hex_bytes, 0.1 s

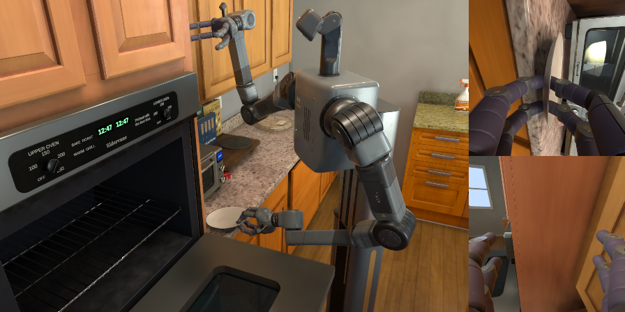R -130 140 1396, -64 16 -75, -77 -9 63, 151, tips 22 -87 176, 22 87 176, -22 87 176, -22 -87 176. L 0 924 1343, -77 37 53, -30 -93 22, 0, tips 22 6 174, 22 -11 175, -22 -11 174, -22 5 175. Camera 956, -2 41 91, 100 4 0

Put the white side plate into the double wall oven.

8008008008008008000008008008008008008008008008008008008008088A676C7B47FD7F4FFF800800800800800800800800800800800800
